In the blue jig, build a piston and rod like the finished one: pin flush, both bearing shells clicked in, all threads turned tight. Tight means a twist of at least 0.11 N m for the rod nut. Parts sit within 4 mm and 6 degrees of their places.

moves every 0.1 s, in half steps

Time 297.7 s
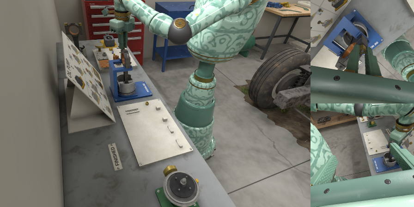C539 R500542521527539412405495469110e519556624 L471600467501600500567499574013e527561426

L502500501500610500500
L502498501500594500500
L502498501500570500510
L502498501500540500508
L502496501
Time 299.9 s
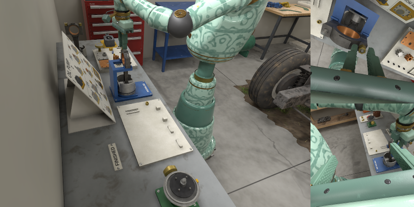C539 R500542521527539412405495469110e519556624 L471600467501600500433501575021e526553421

L502498501500392500500e496486495
L503500500500390500500
L501500498500392500500
L500498500500392500500
L500498500500394500500
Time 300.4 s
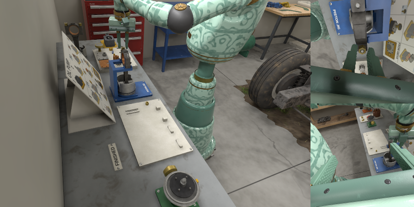C539 R500542521527539412405495469110e519556624 L471600467502600500401502485021e525549420

L502498501500394500500
L502498501502392501500
L502500501502394501500
L501500498500412500500
L500500500500436500479
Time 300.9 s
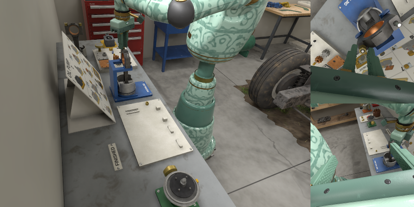C539 R500542521527539412405495469110e519556624 L471600467501600501448501415021e525544418

L500500500500466500500
L502500501500496500500
L502500501500544500500
L502500501500588500500e505526504
L502500501500608500500
